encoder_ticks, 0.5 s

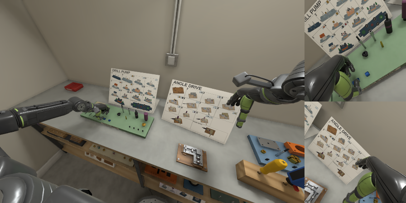R joints 92 51 -64 120 -110 98 -117, 457 -191 314, 0 0 -100, 100 0 0, 96, tips 15 -12 123, 21 106 124, 4 106 125, -13 107 122, -28 104 102. L joints 90 85 -113 94 83 -31 9, 459 490 56, -1 -1 -100, -100 6 1, 12, tips 17 -27 107, 17 -66 107, 6 -43 75, -10 -41 66, -21 -39 59. Torso joints 458. Base. Head 18 40. Camera 103 27 596, 73 23 -64, 30 -95 0
3091,2633,1323,3418,801,3167,711,96,15,-12,123,21,106,124,4,106,125,-13,107,122,-28,104,102,3072,3015,761,3113,2989,1701,2155,12,17,-27,107,17,-66,107,6,-43,75,-10,-41,66,-21,-39,59,458,0,0,2048,2249,2502

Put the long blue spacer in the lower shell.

3090,2634,1323,3419,800,3166,712,96,15,-12,123,21,106,124,4,106,125,-13,107,122,-28,104,102,3101,2990,687,3029,3099,1751,2043,12,17,-27,107,17,-66,107,6,-43,75,-10,-40,66,-21,-39,59,459,0,0,2048,2249,2502
